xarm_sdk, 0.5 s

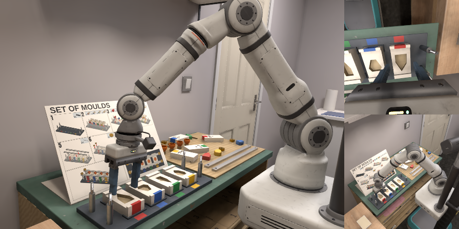R 393 426 953, 0 7 -100, -2 100 7, 65. Base. Camera -123 848 1286, 64 -75 -18, -75 -66 6
arm.set_servo_cartesian([392.5, 426.2, 952.8, 175.7, -0.2, -178.6])
arm.set_gripper_position(500)
base.move(0.0, 0.0, 0.0)

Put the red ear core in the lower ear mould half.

arm.set_servo_cartesian([407.6, 305.5, 1006.1, 176.9, -1.2, -196.0])
base.move(-0.1, 0.0, 0.0)
